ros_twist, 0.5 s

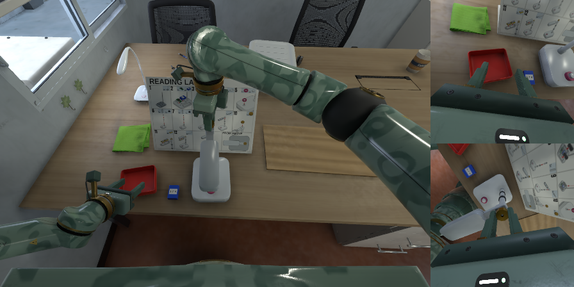R 485 14 280, 0 0 -100, 97 -24 0, 24. L 371 270 111, 75 -15 -64, -19 -98 1, 59. Base. Head 0 54. Camera 119 0 679, 59 0 -81, 0 -100 0

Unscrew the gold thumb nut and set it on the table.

right_twist: {linear: {x: 0.001, y: 0.001, z: 0.000}, angular: {x: 0.00, y: 0.00, z: 0.59}}
right_gripper: {position: 0.038}
left_twist: {linear: {x: 0.000, y: 0.000, z: 0.000}, angular: {x: 0.00, y: 0.00, z: 0.00}}
left_gripper: {position: 0.059}
cmd_vel: {linear: {x: 0.000, y: 0.000}, angular: {z: 0.000}}
head: {pan: 0.00, tilt: 0.00}
